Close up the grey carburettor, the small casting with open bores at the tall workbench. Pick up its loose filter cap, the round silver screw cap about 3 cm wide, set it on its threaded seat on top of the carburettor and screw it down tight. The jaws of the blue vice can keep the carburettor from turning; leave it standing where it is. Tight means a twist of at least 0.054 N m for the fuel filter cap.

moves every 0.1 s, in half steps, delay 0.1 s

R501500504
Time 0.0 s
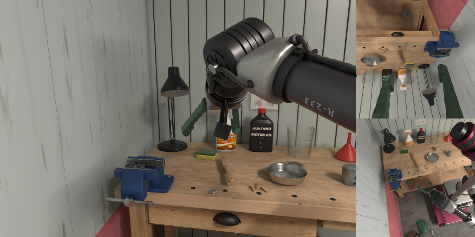C513 R519540396496561579400500494096e574529287

R501494496499500502500
R499486482499498504500
R499472456499494509500
R502456430495492512500
R508440410495490516500
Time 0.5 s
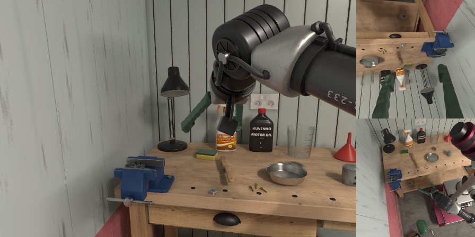C513 R518535389490561578401495491096e578528285

R516432395494490521500
R528428387492490523500
R541426387490488522500e600500465
R553426392488488522500
R561428400488490522497
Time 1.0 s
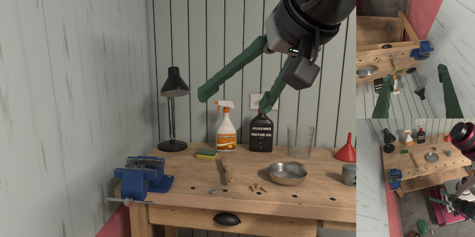C513 R525516358469562572405475482096e600525276

R571430405486488523500
R583432410486488523495
R596434423484490524500
R600436432484490524500e597510497
R612438441482490524500
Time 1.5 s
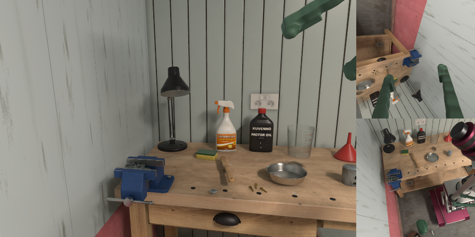C513 R547498333448561560416451476096e627523273

R624440454478490525494
R627446472477490526500
R630450488475490527495
R630454507473490527500e591512525
R628458528469490528493
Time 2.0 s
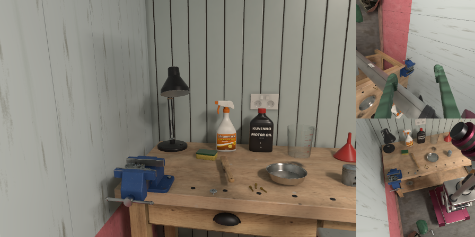C513 R581484323427555541434427481081e655523278

R620462551468490531500
R605468570466490531491
R576474592466494533500e555510529
R547478613469496535490e543508525
R509480625473500535500e521502514
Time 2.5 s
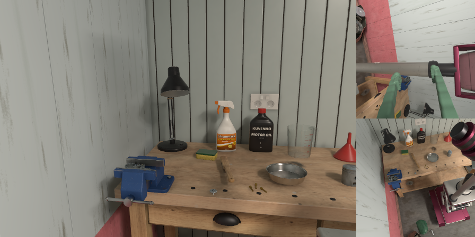C513 R608475340410539519461408502060e679522290

R474478633478506538494e499492504
R447476633484514536500e479486494
R430476634489520533496e467480487
R426482629494526527500e457478484
R425488632497532524500e450474482
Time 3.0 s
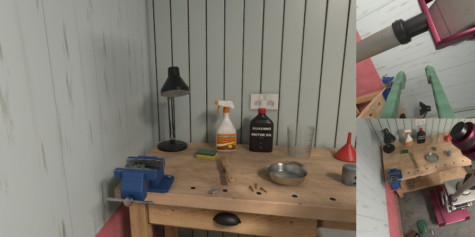C513 R597470374403512522492402519045e682513298

R432494634498534520500e447470485
R439504638496536516500e447466491
R447516642495540510500e447466497
R454528644494540506500e449462505
R464540643493540504500e452460513
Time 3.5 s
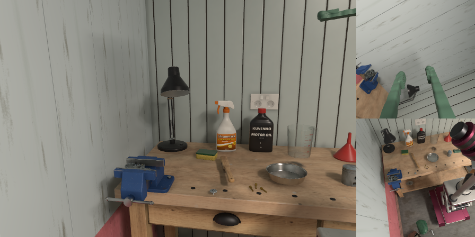C513 R579472413415501552512403522045e670494308

R474554642490540501500e457458524
R482562625487536498500e466464527
R488566610486532496500e474470531
R491566595486528494500e468474524
R495578594483528493500
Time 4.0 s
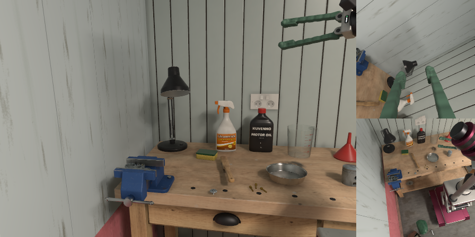C513 R574486442432509573518405527045e663481322

R497598599479530492500
R494614598474528489500
R496624591470526490500
R498626576468522491500
R494632562466520492500
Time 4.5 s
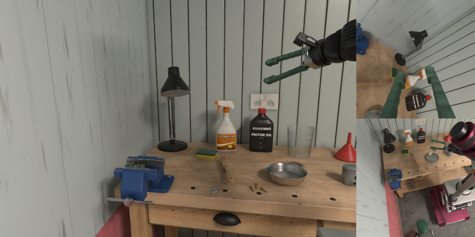C513 R574515467454531583519412544045e635468337

R487634548464516492500
R484638536460514493500
R482614522465510496500
R482586510473506500500
R484570501477504501500
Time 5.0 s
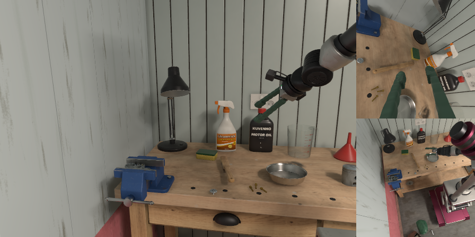C513 R570549477466559573523430568045e623464364

R482564495479504500500
R469580487473504502500
R452604473464504507500e508514596
R440612460459502510500e514526628
R429608446458502513500e516540650
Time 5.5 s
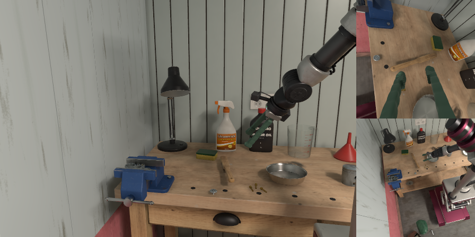C513 R562574479465577554528454584045e623466382

R416596431460500514500e510552656
R419586445463502515500
R431578467467502516500
R445564477473502514500
R460546479484502509500
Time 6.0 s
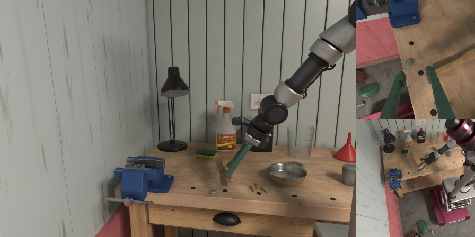C513 R541600467453585524534492594045e621478416

R476530482493500504500
R489520491
hold
R498504494500500500500
hold
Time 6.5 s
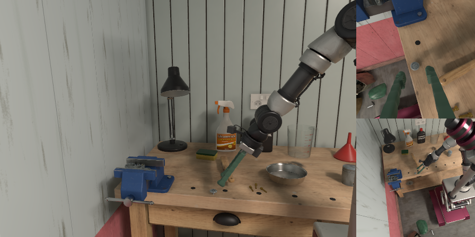C513 R537604465451585521534496594045e617481419

R499502496500500500492
R495506497
R489514499
R481522500
R472528504
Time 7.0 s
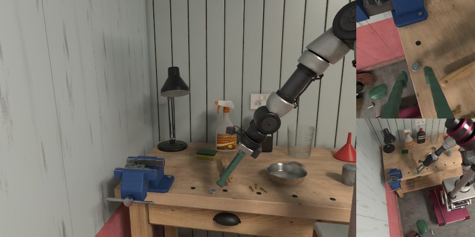C513 R536605466451585521534496594037e616481420

R470530505
R474532504
R482528501
R485524500
R491518499
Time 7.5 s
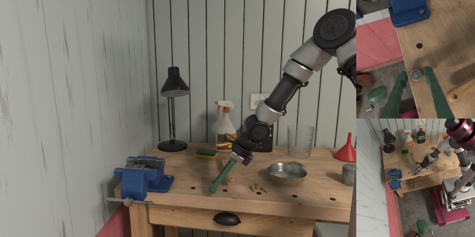C513 R530613468451585521534497594037e606486423

R493514498
hold
hold
hold
hold
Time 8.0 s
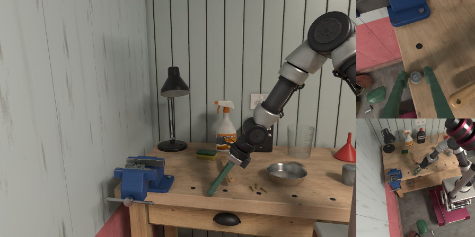C513 R529615469451585521534496594037e603487424

hold
hold
R499504490
R498506488
hold
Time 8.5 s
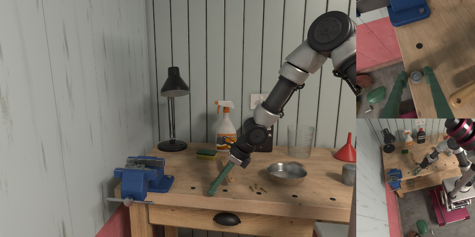C513 R529615468451585521534496594037e602487423

hold
R500504494
hold
R500504494500500500496
hold
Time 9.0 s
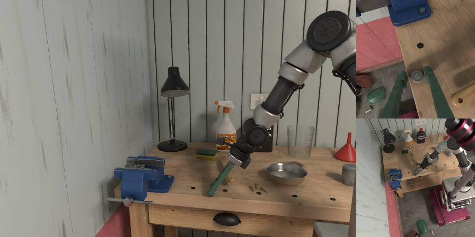C513 R529615468451585521534496594037e602487423

R501504496
R499504496501500498489
hold
R498504494500500500500
hold
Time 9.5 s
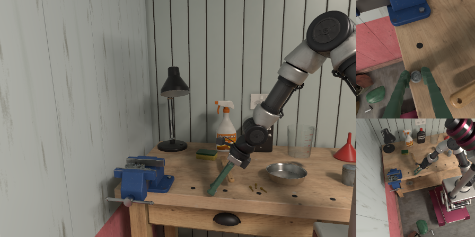C513 R529615469451585521534496594025e602487423

hold
hold
hold
R498498492
R498486492e521504533
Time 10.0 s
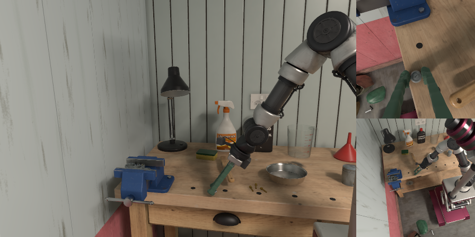C513 R529615469451585521534496594025e602487423

R500472494e519488536
R500460494e522478537
R500454494e531478539
R498456494e531478539
R500460492e527480540
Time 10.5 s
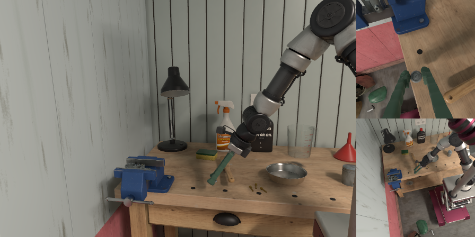C513 R529602469451585521534496594025e603475423

R500464494e522482539
R500464494e522482539
R500466492e520482540
R500466492e520482540
R498464492e522482539
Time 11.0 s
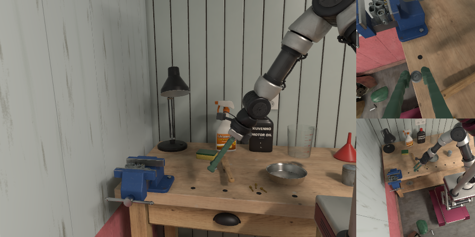C513 R529592469451585521534496594025e603466423

R498464492e523484541
R500468492e519484540
R500478494e510488541
R500494492e513504542
hold
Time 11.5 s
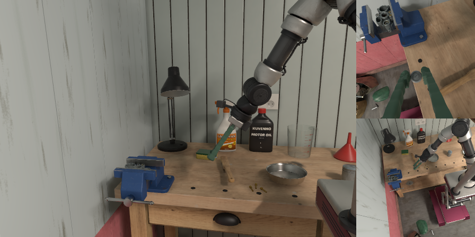C513 R529582469451585521534497594025e602455422

R499508490
hold
hold
R498500492500496500500
R495496491499490498500
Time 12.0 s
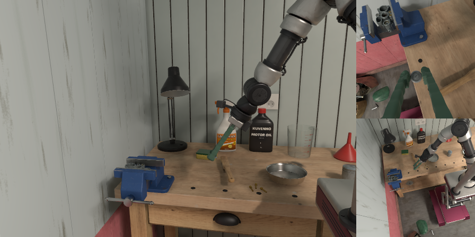C513 R528582469451585521533496594025e602454423

R489488491501482498500
R476480491502474499500e593560593
R451478492502468501500e586584605
R431478492502464501500
R412482493500464500500
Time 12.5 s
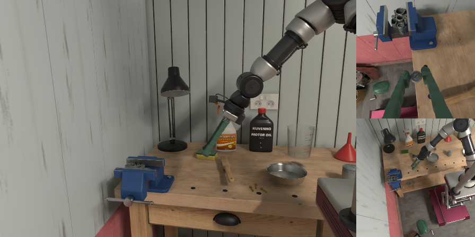C513 R519577468449585510509494599025e617465439

R399488491500466500500
R392496489502468501500
R392502489502470501500
R395508490502472501500
R397512492502474501500
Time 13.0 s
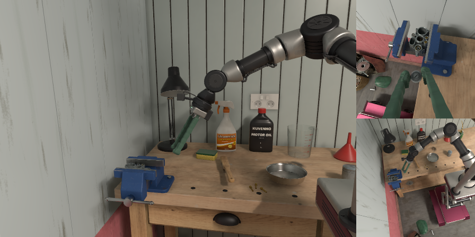C513 R494576468449586496482494598025e608485451

R403516492502474501500
R416520492504474501500e428600509
R438520494504476501500
R456520494502482501500
R474512496502488501500
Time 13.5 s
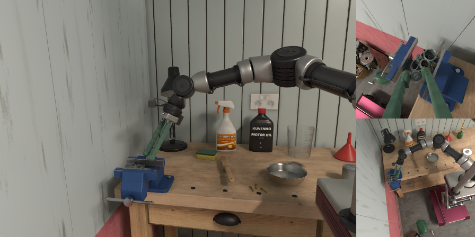C513 R472583468452586484458493590025e584508453

R488506495502492501500
R496502495
hold
hold
hold
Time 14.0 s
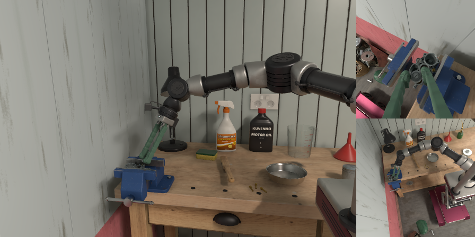C513 R470584468452586483455492589025e582511452

hold
hold
R499496498
R502492499
hold
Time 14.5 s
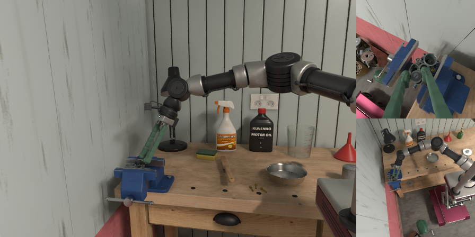C513 R470583468452586483455492589025e582510452

hold
R499498496
hold
hold
R501504496
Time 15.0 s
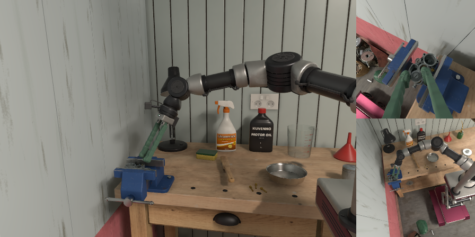C513 R470583468452586483455492589025e582510452

R501510498
R502516499
R502518501
R501518502
R500518500
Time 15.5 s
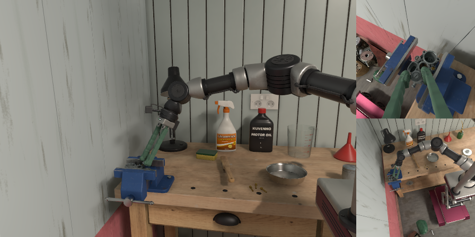C513 R470587469452586483455492589025e582513453

R499514498
R501510496
R501506496
R501504498
hold
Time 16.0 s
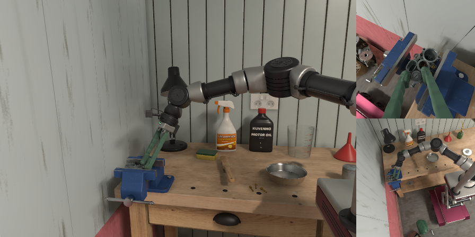C513 R470590469452586483455492589025e582514453

hold
hold
R501500496
R501504496
hold
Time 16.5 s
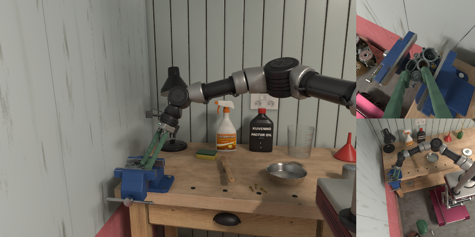C513 R470591469452586483455492589025e582514453

hold
hold
R501500496
R501498498
R501496498
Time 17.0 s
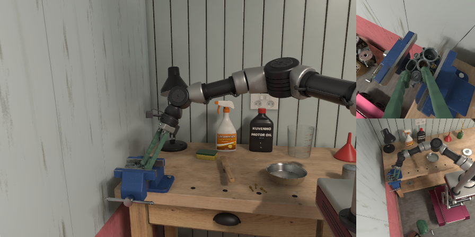C513 R470591469452586483455492589025e582514453

hold
R501498496
R501502496
hold
R501502496
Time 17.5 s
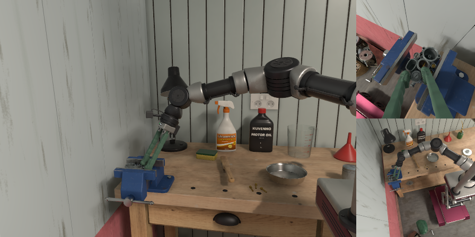C513 R471591469452586483455492589025e582514453

hold
hold
hold
hold
R499500496
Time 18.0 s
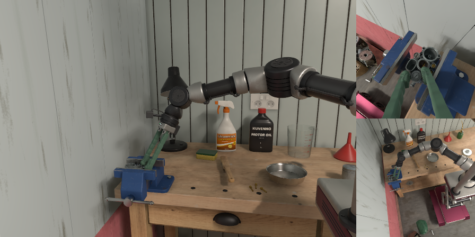C513 R471591469451586483455492589025e582514453

hold
hold
hold
hold
R499500496
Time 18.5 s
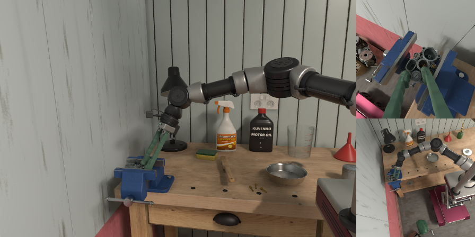C513 R471591469452586483455492589025e582514453

hold
hold
hold
R501502496
hold
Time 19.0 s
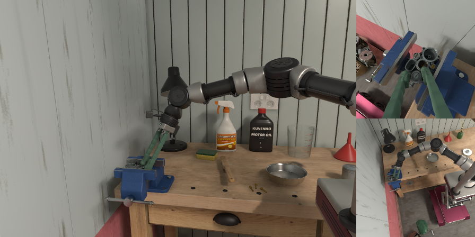C513 R470591469452586483455492589025e582514453

hold
hold
hold
R501500496
R501498496
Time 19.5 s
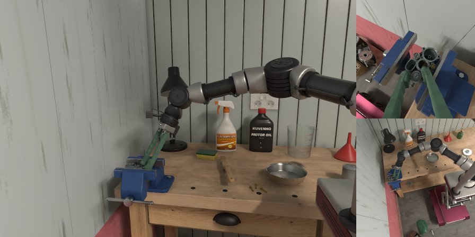C513 R470591469451586483455492589025e582514453

R501496496498500499500
R501494496496498499500
R499496496494498502500
R499498496494498502500
hold
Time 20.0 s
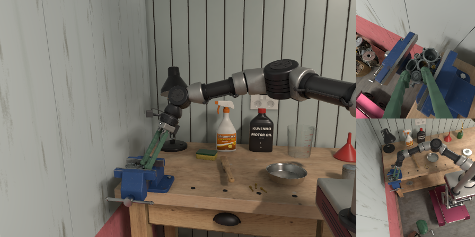C513 R470590469452585480454495589025e581516453

hold
hold
hold
hold
R501498498
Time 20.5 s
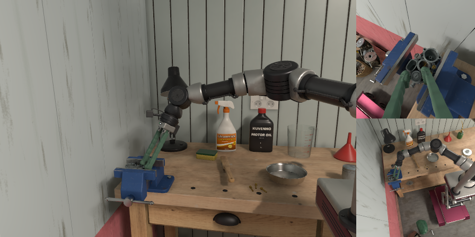C513 R470590469452585479453496588025e581517453

hold
R501500498
hold
R501502496
hold
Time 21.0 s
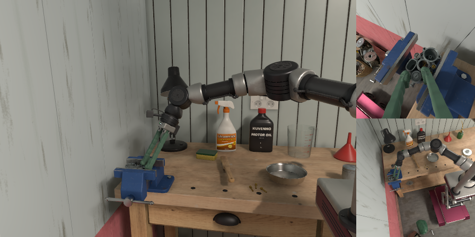C513 R471591469452585479453496588025e582517454

hold
hold
hold
R501500496500500500510
R501500496500500500504
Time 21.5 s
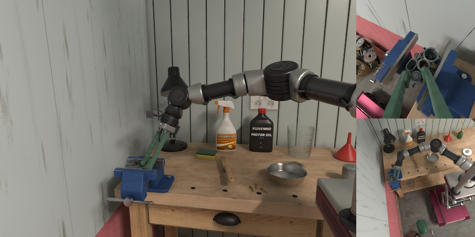C513 R471591469452585479454496588025e582517454

hold
hold
R499498498
hold
hold
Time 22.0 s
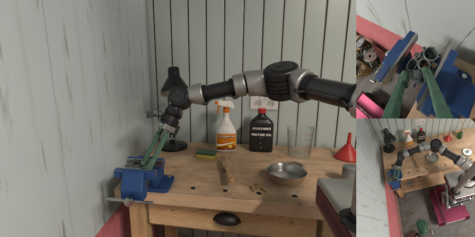C513 R471591469452585478453496588029e582517454

hold
hold
hold
R501498496500500500494
hold
